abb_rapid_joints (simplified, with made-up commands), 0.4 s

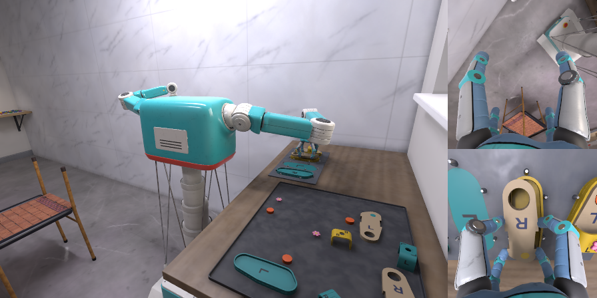R joints 23 78 -20 104 80 -93 70, 397 -487 44, 0 -1 -100, 70 -71 1, 71, tips 0 -43 123, 38 0 123, 0 41 123, -43 0 123. L joints 46 89 -25 126 -77 101 -39, 340 377 187, 0 0 -100, 0 -100 0, 126, tips 0 73 123, 73 0 123, 0 -73 123, -73 0 123. Torso joints 407. Base. Camera -852 -708 509, 81 48 -33, 50 -87 -5
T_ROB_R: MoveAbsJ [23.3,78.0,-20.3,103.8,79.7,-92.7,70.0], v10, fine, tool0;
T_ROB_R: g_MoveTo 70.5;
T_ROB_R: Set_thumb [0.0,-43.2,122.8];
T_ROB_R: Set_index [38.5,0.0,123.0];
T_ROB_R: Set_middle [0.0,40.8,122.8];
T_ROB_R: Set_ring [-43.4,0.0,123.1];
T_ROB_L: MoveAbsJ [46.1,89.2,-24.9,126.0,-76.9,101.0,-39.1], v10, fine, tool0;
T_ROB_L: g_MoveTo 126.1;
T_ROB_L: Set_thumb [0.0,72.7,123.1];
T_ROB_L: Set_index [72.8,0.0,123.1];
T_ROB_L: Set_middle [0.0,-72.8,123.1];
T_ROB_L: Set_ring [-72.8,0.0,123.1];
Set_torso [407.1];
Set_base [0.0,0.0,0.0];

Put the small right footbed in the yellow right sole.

T_ROB_R: MoveAbsJ [24.9,76.4,-21.6,101.9,78.4,-93.0,69.4], v30, fine, tool0;
T_ROB_R: g_MoveTo 55.6;
T_ROB_R: Set_thumb [0.0,-37.0,121.9];
T_ROB_R: Set_index [23.5,5.0,120.0];
T_ROB_R: Set_middle [-2.0,24.7,119.8];
T_ROB_R: Set_ring [-26.4,6.0,120.1];
